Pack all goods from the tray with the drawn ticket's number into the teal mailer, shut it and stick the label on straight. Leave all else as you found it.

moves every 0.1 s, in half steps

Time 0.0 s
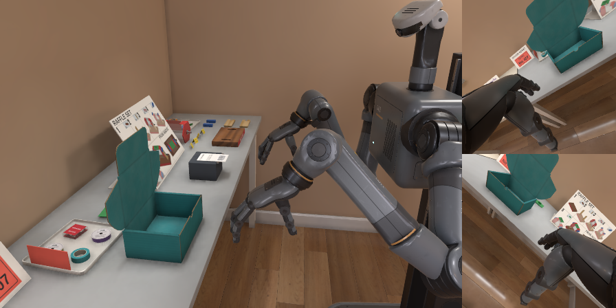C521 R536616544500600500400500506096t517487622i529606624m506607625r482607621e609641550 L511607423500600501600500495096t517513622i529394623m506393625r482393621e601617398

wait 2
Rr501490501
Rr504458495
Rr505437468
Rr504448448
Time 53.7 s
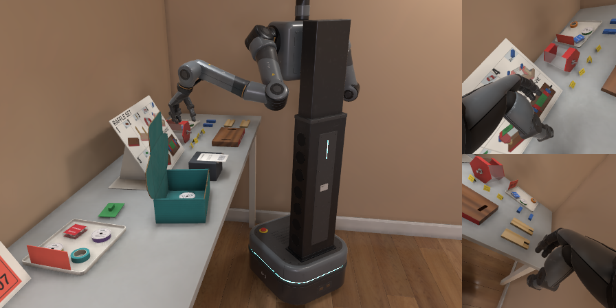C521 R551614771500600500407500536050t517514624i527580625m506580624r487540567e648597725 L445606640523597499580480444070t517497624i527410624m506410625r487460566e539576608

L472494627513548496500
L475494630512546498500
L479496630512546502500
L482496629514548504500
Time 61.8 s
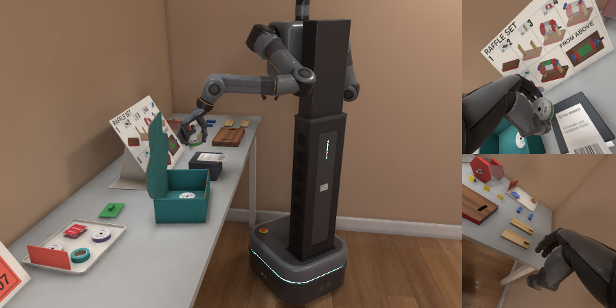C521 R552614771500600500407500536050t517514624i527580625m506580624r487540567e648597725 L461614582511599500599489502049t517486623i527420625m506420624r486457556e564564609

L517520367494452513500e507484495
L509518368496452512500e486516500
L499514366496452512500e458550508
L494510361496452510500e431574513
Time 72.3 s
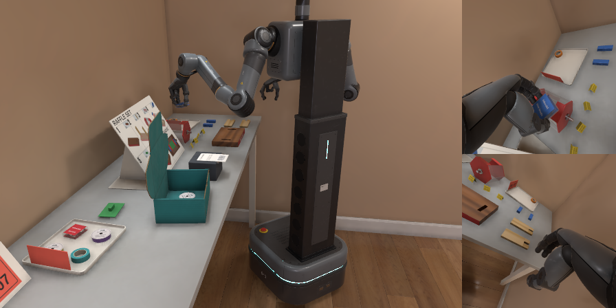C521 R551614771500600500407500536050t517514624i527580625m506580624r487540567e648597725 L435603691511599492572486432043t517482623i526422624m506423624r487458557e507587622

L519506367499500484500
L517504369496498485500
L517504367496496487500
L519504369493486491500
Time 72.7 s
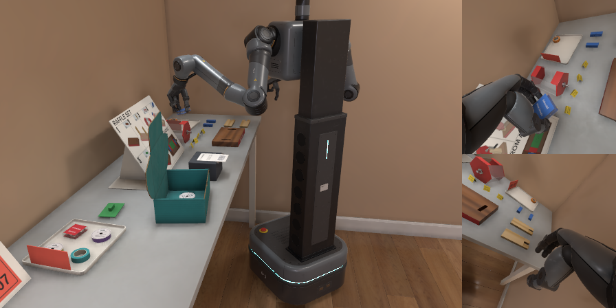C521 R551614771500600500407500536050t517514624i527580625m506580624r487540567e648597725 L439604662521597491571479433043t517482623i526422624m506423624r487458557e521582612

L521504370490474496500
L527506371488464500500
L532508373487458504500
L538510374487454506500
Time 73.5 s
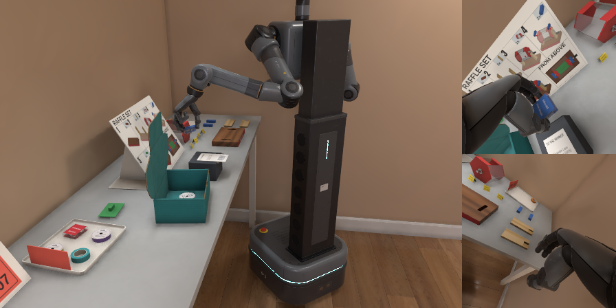C521 R551614771500600500407500536050t517514624i527580625m506580624r487540567e648597725 L454609607520597489597479488043t517482623i526422624m506423624r487458557e555575613

L542524377493454517500e575432490
L534524376493456517500e555432484
L526524373495454517500e532458493
L514524373496454515500e505484493
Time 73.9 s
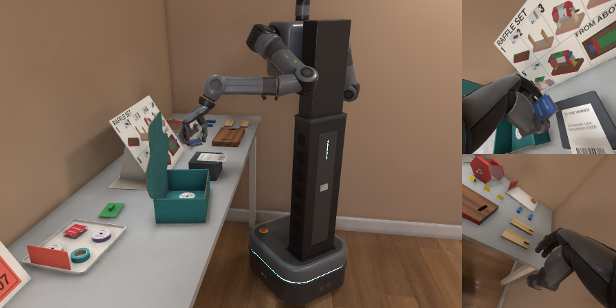C521 R552614771500600500407500536050t517514624i527580625m506580624r487540567e648597725 L462614579511599490597491523043t517482623i526422624m506423624r487458557e567562611

L504524371498452514500e484494483
L488518371498454512500e458524485
L475512375496456510500e429562499
L472510398497462506500e418572505
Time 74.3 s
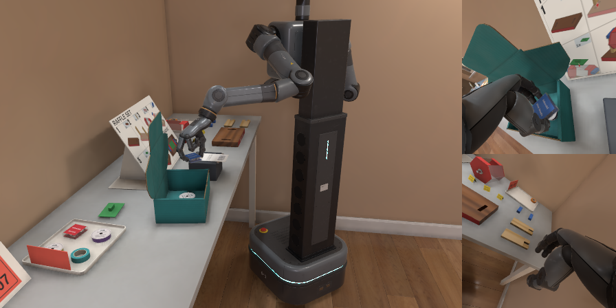C521 R552614771500600500407500536050t517514624i527580625m506580624r487540567e648597725 L461618551506599492583499555043t517482623i526422624m506423624r487458557e558567609

L475508431500474502500e433548501
L483502467500486502500
hold
L500500502498500500500
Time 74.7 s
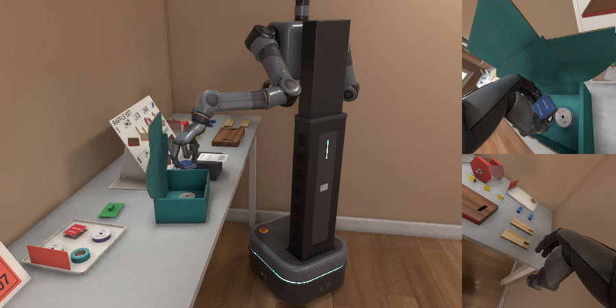C521 R551614771500600500407500536050t517514624i527580625m506580624r487540567e648597725 L458620542506600493576500565043t517482623i526422624m506423624r487458557e550573609

L500500502
L496504501
L494520499
L492542497
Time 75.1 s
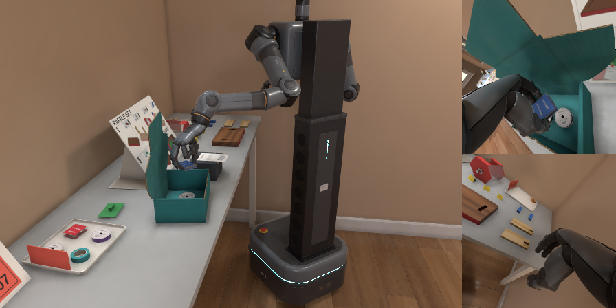C521 R551614771500600500407500536050t517514624i527580625m506580624r487540567e648597725 L458621542507599492576500565043t517482623i526422624m506423624r487458557e549574609

L490564496
L490578496498500500500
L494576497
L498564500
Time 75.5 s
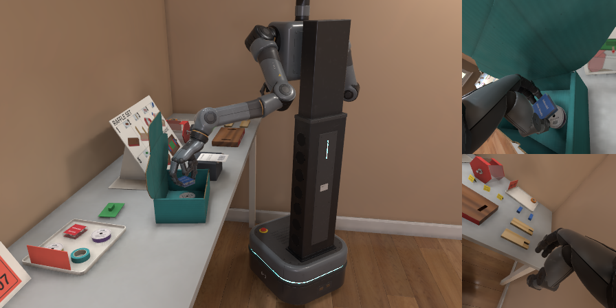C521 R551614771500600500407500536050t517514624i527580625m506580624r487540567e648597725 L456637541507599492576500565043t517482623i526422624m506423624r487458557e544578611

L500546500t501490499i500507500m500504499r500499499
L500528500t500493499i500505500m500503499
L500514500t500498500i500502500m500501500r500501500
Lt501500500i500499500m500499500r500501501
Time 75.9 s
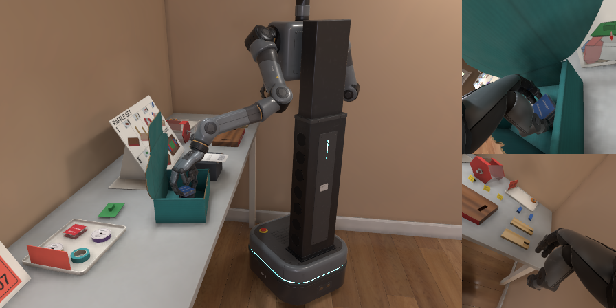C521 R551614771500600500407500536050t517514624i527580625m506580624r487540567e648597725 L456644541507599491576500565044t516483623i526422625m506423624r486457556e542580613

Lt500501500i500498500m500499500
Lt500501500i500498500m500498500
Lt500502500i500498500m500497500
Lt500507500i501495500m500494500r500500501
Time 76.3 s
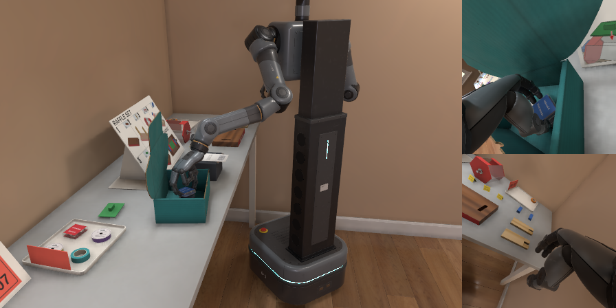C521 R551614771500600500407500536050t517514624i527580625m506580624r487540567e648597725 L456644541507599491576500565048t517485623i527419625m506420624r487458557e542580613

Lt500507500i501495500m500494500r500501505
Lt500506500r500502506
Lr500501506
Lr500500505
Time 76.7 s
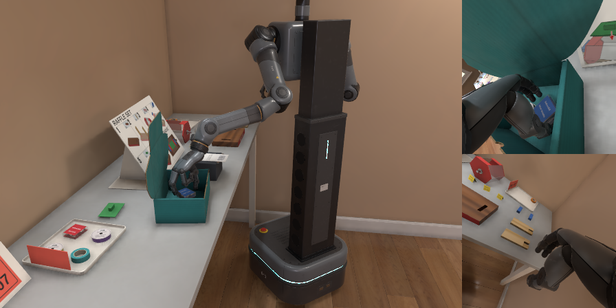C521 R551614771500600500407500536050t517514624i527580625m506580624r487540567e648597725 L456644541507599491576500565060t517492623i527414625m506415624r487460563e542580613

Lr500500503
L500498500r500500502
L500490500
L502476500
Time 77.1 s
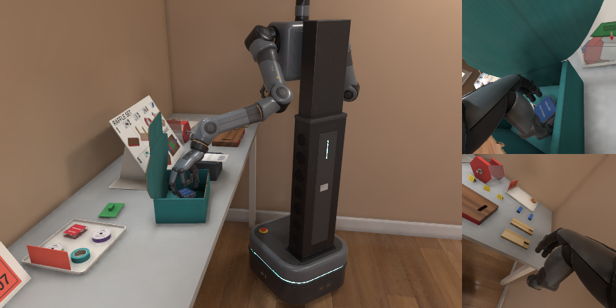C521 R551614771500600500407500536050t517514624i527580625m506580624r487540567e648597725 L456643541507599491576500565061t517492623i527414625m506415624r487460566e543580613

L506448503
L511424508
L517414521502506500500
L522416540504514501500
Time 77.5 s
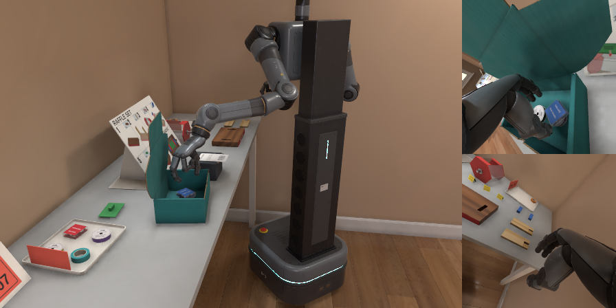C521 R551614771500600500407500536050t517514624i527580625m506580624r487540567e648597725 L458629543506599491577501564061t517492623i527414625m506414624r487460567e549576611

L527434575504528503500e571468511
L524458601506538503500e583452511
L517482574504526503500e547484520
L506494525e499536534
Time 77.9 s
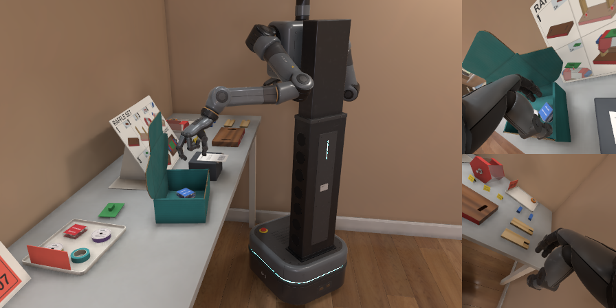C521 R552614771500600500407500536050t517514624i527580625m506580624r487540567e648597725 L463618559502600492588502547061t517492623i527414625m506414624r487460567e562570614

L498502502e469564542
L497502495e458566546
L501500496e452562547
L504498499e448558548
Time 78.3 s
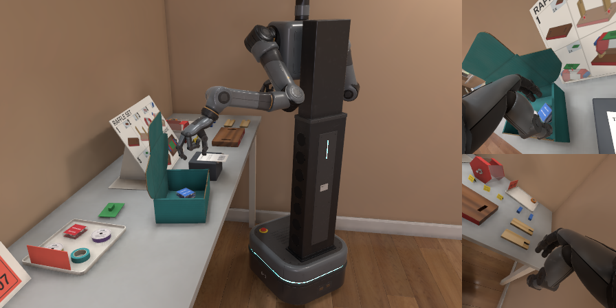C521 R551614771500600500407500536050t517514624i527580625m506580624r487540567e648597725 L462618559502600493589501546061t517492623i527414625m506414624r487460567e554583624

L504498499e444554548
Le438548547
L500500498e432542546
L501500496498498500500e428536545
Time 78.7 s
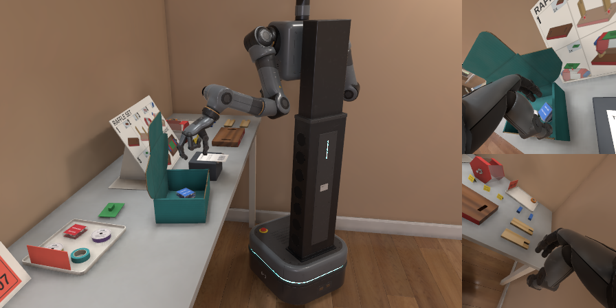C521 R551614771500600500407500536050t517514624i527580625m506580624r487540567e648597725 L462618559502600494589501546061t517492623i527414625m506414624r487460567e541594634

Le422530544
L502498498e416524541
L502498498e415516539
L502500498e411508536
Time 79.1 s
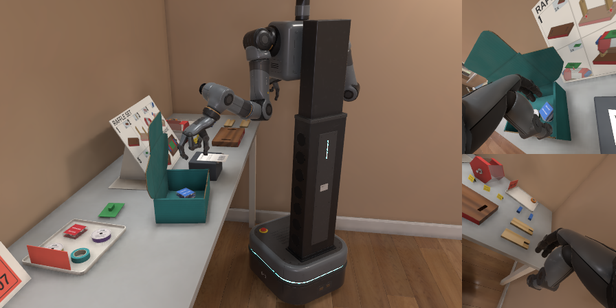C521 R552614771500600500407500536050t517514624i527580625m506580624r487540567e648597725 L462618559501600493589502546061t517492623i527414625m506414624r487460567e524599643

L502500498498498498500e410500534
L502500498e408494532
Lt500499500i500501500e406486528
L503494535502512498500t500493500i499507500m500506500e438488535
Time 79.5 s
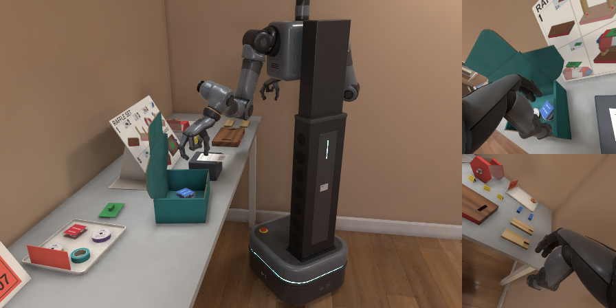C521 R551614771500600500407500536050t517514624i527580625m506580624r487540567e648597725 L462618559502600493589502546061t517492623i527414625m506414624r487460567e504598651

L504482588504532499500t500488500i499512500m500512500e482500548
L499474621506546499500t500488500i499512500e507508556
L489474630509548497500t500489500i499511500m500511500e512508551
L475476630511548496500t500492500i500505500m500504500e509504546
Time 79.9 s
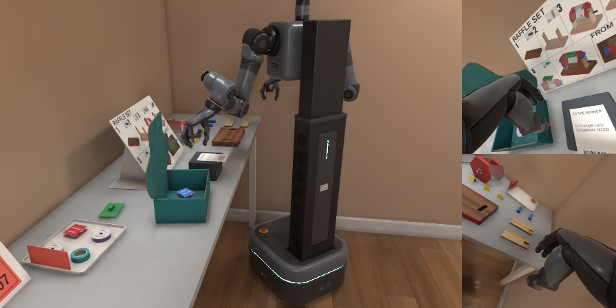C521 R552614771500600500407500536050t517514624i527580625m506580624r487540567e648597725 L462614582500600497598500519035t517479623i526428625m506427624r487460567e502599662

L465480628511550494500t500498500i500504500m500504500e503502543
L458482625513550494500t500498500m500503500e498498538
L452482624515548494500i500502500m500501500e504498529
L450480626515548496500t501493498i500504499m500503499r500500498e547512497
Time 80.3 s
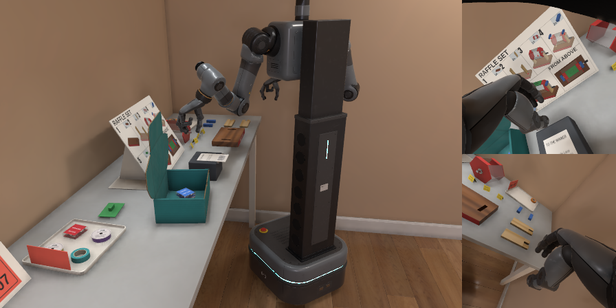C521 R551614771500600500407500536050t517514624i527580625m506580624r487540567e648597725 L453609609504600504598497483028t517476624i525432625m506431624r487460567e503599671

L450482626515548496500t500499500i500501500m500500501r500500501e579520462
L457488629519548495500t500495499i500502500m500502500r500500499e573514451
L461492631521548497500t500503501i500498501m500499501r500500501e547506459
L467494632522548500500t500502501m500501500e526502474
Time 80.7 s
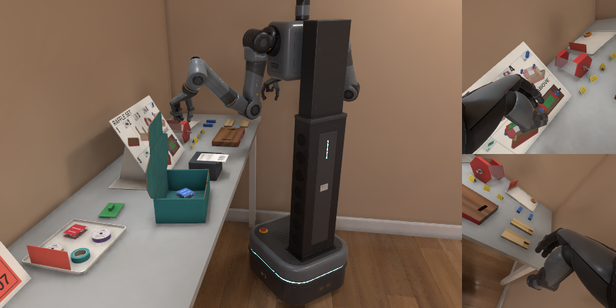C521 R552614771500600500407500536050t517514624i527580625m506580624r487540567e648597725 L444605636510599512586498450022t517472623i525433625m506432624r487460566e516602663

L470496635522548501500m500499500e521500473
L477496634522546503500e522498461
L482498637523546506500e520498449
L480500637521542507500e513494441
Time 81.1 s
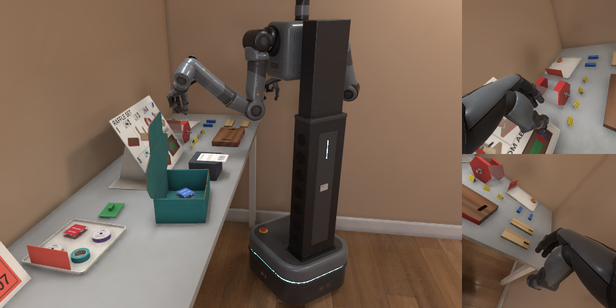C521 R551614771500600500407500536050t517514624i527580625m506580624r487540567e648597725 L439603665513597522564509424026t517475624i525432625m506431624r487460567e520602655

L477504634517532509500m500501500e501490441
L469508633513520508500e487486443
L463510632509508507500e470484445
L457514631505502509500e459488475
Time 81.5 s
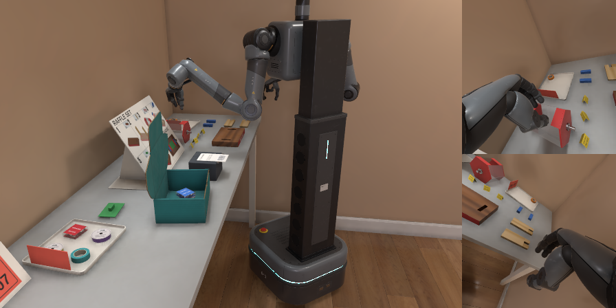C521 R551614771500600500407500536050t517514624i527580625m506580624r487540567e648597725 L431604693511596528550519415026t517475624i525432625m506432624r487460567e516599643

L452518626504500511500
L448520625504500513500
L448524625504500515500
L452528624504498515500
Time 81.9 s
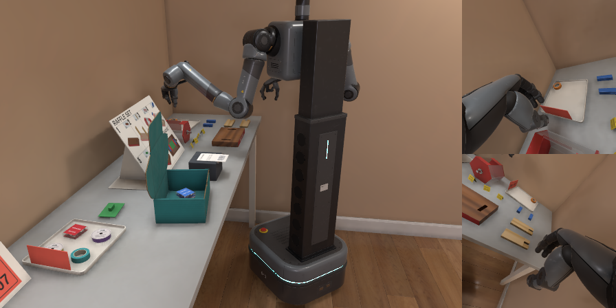C521 R551614771500600500407500536050t517514624i527580625m506580624r487540567e648597725 L420608719502596529547524415026t517475624i525432625m506432624r487460567e505598651

L458534625504498515500
L466538626502500514500e476498575
L474542627502500512500
L479546630502498512500
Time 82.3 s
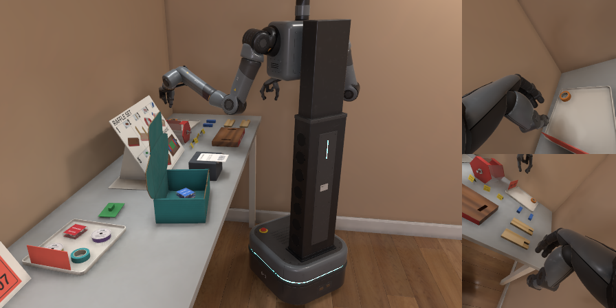C521 R551614771500600500407500536050t517514624i527580625m506580624r487540567e648597725 L411615746493595529545529416026t517475624i525432625m506432624r487460567e498597667

L486550629502498511500
L489552630503500509500
L492554628501500506500
L495548611501500504500
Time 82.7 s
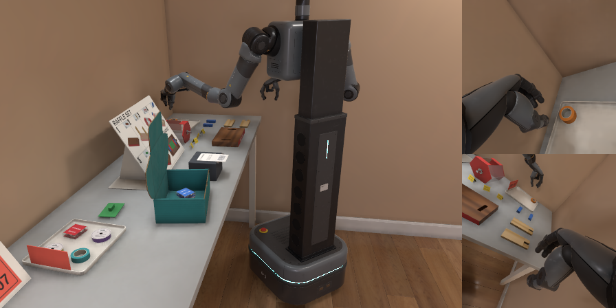C521 R551614771500600500407500536050t517514624i527580625m506580624r487540567e648597725 L407625773486595529543532416026t517475624i525432625m506432624r487460567e493593683

L500538587
L504524553502498502500
L504512523
hold
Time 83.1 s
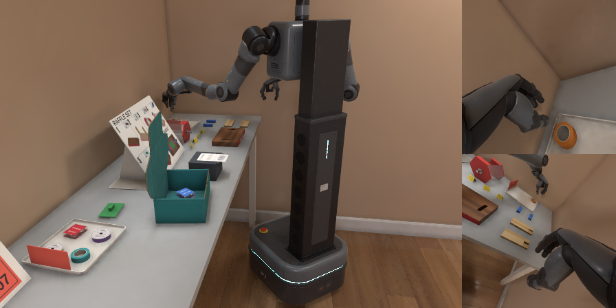C521 R551614771500600500407500536050t517514624i527580625m506580624r487540567e648597725 L407630785485594530543533416026t517475624i525432625m506432624r487460567e491589692

hold
hold
hold
hold
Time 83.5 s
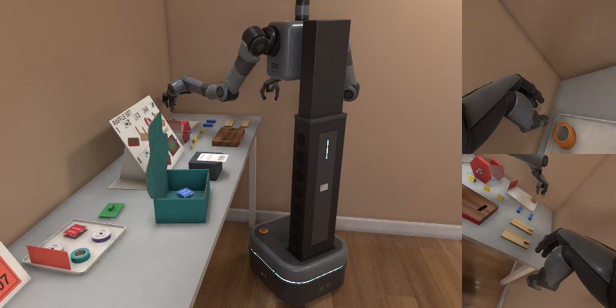C521 R551614771500600500407500536050t517514624i527580625m506580624r487540567e648597725 L407630785485594530543534416026t517475624i525432625m506432624r487460567e491589692

L504502501
hold
hold
L500502500
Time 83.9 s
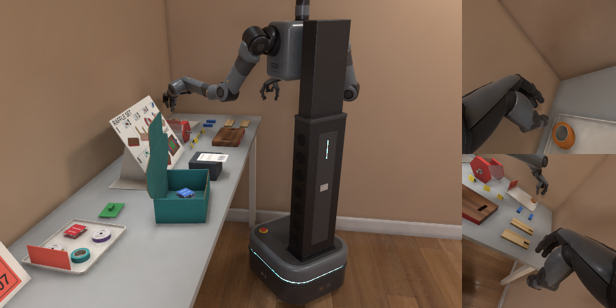C521 R551614771500600500407500536050t517514624i527580625m506580624r487540567e648597725 L407630785485594530543534416026t517475624i525432625m506432624r487460567e491589692

L502514500
L504530501
L506546501
L506552501502502500500
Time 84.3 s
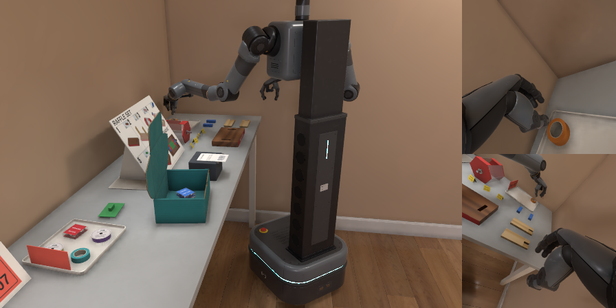C521 R551614771500600500407500536050t517514624i527580625m506580624r487540567e648597725 L408636785485594530543534416026t517475624i525432625m506432624r487460567e491589692

L504546501
L500536498500500500500
L500524500
L500514500
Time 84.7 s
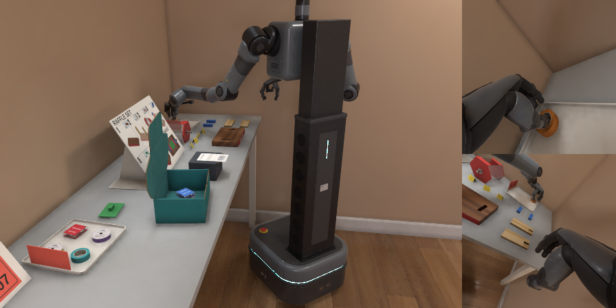C521 R551614771500600500407500536050t517514624i527580625m506580624r487540567e648597725 L409644786485594531542534416026t517475624i525432625m506432624r487460567e490588693

hold
hold
hold
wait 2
L498500498
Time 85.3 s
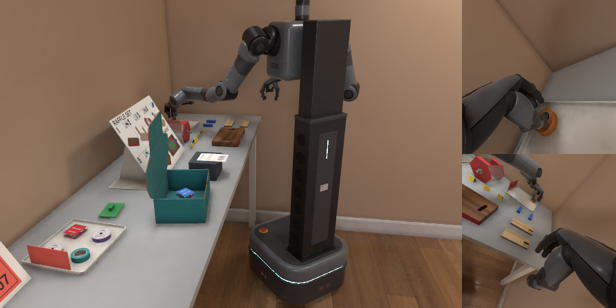C521 R551614771500600500407500536050t517514624i527580625m506580624r487540567e648597725 L409645785485594531542534416026t517475624i525432625m506432624r487460567e490588693

hold
hold
hold
L503500494
L506500489
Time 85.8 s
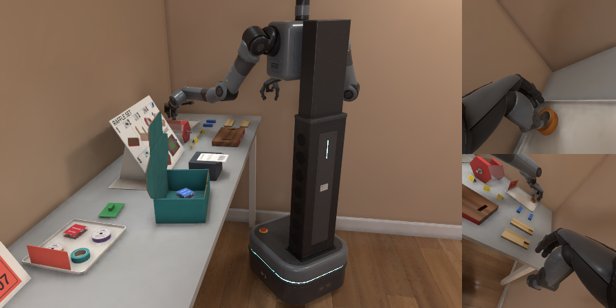C521 R551614771500600500407500536050t517514624i527580625m506580624r487540567e648597725 L409645784485594531542534416026t517475624i525432625m506432624r487460567e490588692

L511500483498500500500
L511502482494500497500
L511506483483500491500
L508506489472500485500
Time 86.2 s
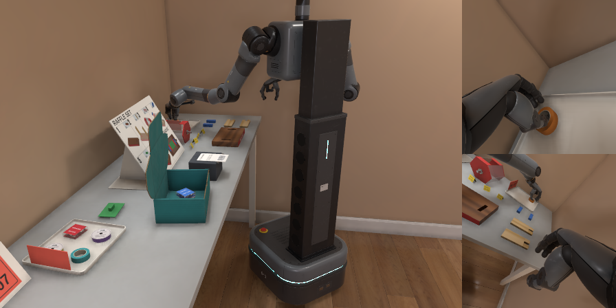C521 R551614771500600500407500536050t517514624i527580625m506580624r487540567e648597725 L411646780489597522544525413026t517475624i525432625m506432624r487460567e492590691

L505508495468500485500
L503508494468498485500t500496500i500504500m500502501
L501506494476498488500t500496499i500503499m500501500
L501504496485500492500t500493498i500505499m500503499r500500498
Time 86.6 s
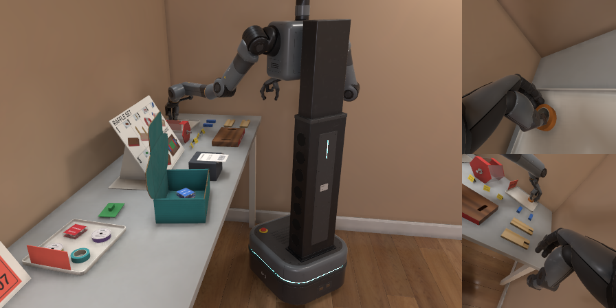C521 R551614771500600500407500536050t517514624i527580625m506580624r487540567e648597725 L412647779499600502545502411020t517471623i525435624m506434625r487460567e488585697

L500502498492500497500t500499500i500501500m500502500r500500501
Lr500500501
Lr500500501
Lt500499500i500502500m500503500
Lt500498499m500502499
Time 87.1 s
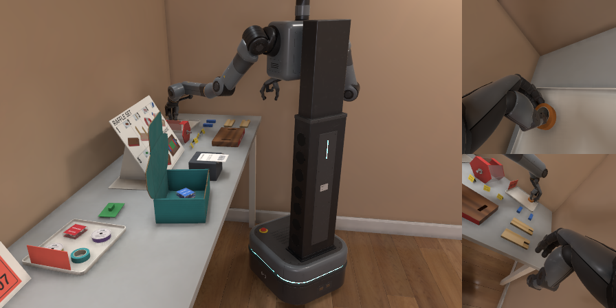C521 R551614771500600500407500536050t517514624i527580625m506580624r487540567e648597725 L412647778499600500546500411016t517470623i525437625m506437625r487460567e487584698

Lt500492498i500505499m500504498r500500498
Lt501488497i499506498m500506498r500500497
Lt501489497i500506498m500505498r500500497
Lt500506501i500498500m500498501r500500501
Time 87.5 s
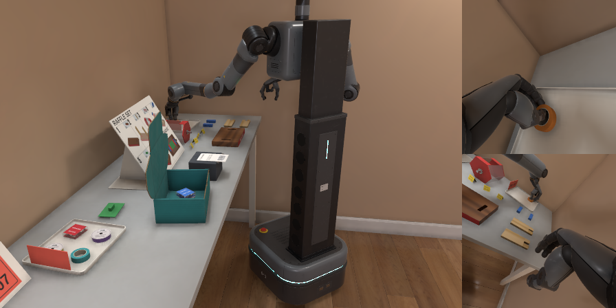C521 R551614771500600500407500536050t517514624i527580625m506580624r487540567e648597725 L412648778499600500546500411003t518461621i525441624m506441623r487460564e487584698

Lt500504501i500500501m500498501
Lt500499500i500502500m500500501r500500498
Lt500493498i500504499m500503499r500500497
Lt501491497i500505498m500505498
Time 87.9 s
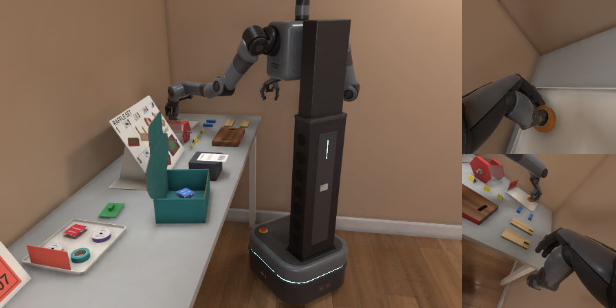C521 R551614771500600500407500536050t517514624i527580625m506580624r487540567e648597725 L412648778499600500546500411004t517462622i525442624m506441623r487460563e487584698

Lt500505502i500498501m500499501r500500503
Lt500501501i500501500m500500501r500500503
Lt500496499i500503499m500502499r500499500
Lt501489497i500506498m500505498r500500497
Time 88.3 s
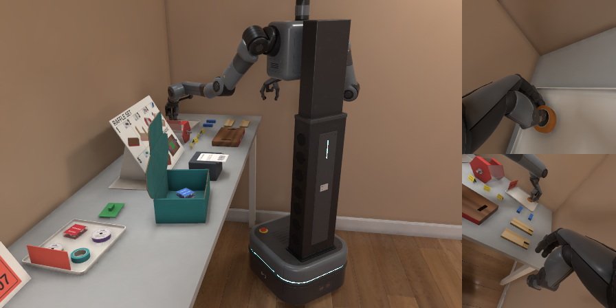C521 R551614771500600500407500536050t517514624i527580625m506580624r487540567e648597725 L412648778499600500546500411004t517463622i524442624m506442623r487459564e487584698

Lr500500497
L500498500t501492498r500500497
L500496500i500506499m500504499r500500497
L500490500
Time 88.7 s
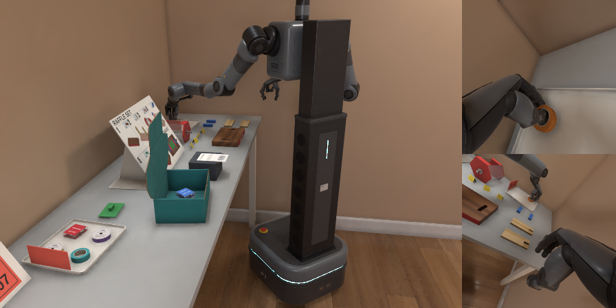C521 R551614771500600500407500536050t517514624i527580625m506580624r487540567e648597725 L412647778499600500546500411002t517462622i524443624m506443624r487459560e487584698

L500476500500500498500t501492497m500505498r500500497
L500458498
L501434494
L502420490t501490497i499506498r500499498
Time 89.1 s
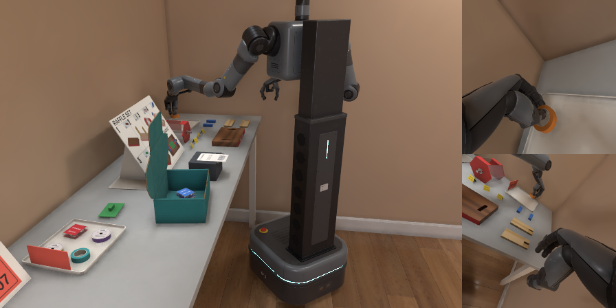C521 R551614771500600500407500536050t517514624i527580625m506580624r487540567e648597725 L412636778500600500545500411002t517462622i524443624m506444623r487459558e487585696

L500424486
L500444486
L499470492
hold
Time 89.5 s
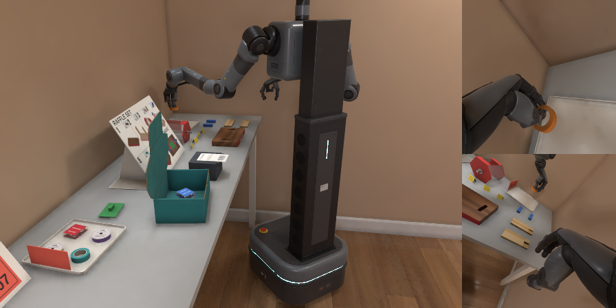C521 R551614771500600500407500536050t517514624i527580625m506580624r487540567e648597725 L412626775500600500545500411002t517462623i524443624m506444623r487458557e487586694

hold
hold
L504490474
L507478442
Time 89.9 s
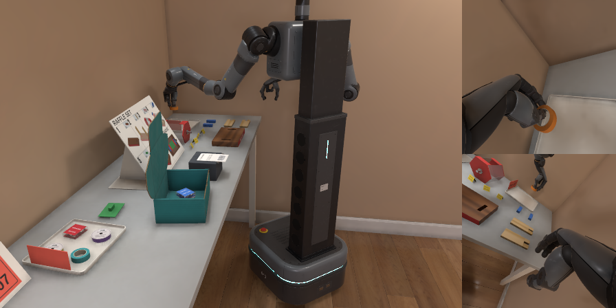C521 R551614771500600500407500536050t517514624i527580625m506580624r487540567e648597725 L412625772500600500546500411002t517462623i524443624m506444623r487458557e488587693

L511464409498500498500
L514454385499500496500
L518452373499500494500
L522456372499500494500e524524437
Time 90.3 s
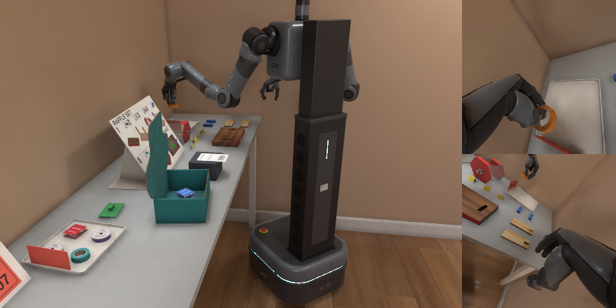C521 R551614771500600500407500536050t517514624i527580625m506580624r487540567e648597725 L415616747503600500546499411002t517462623i524443624m506444623r487458557e492594678

L526460373497500491500
L532464375498500489500
L538468376498502488500
L544474375498500488500
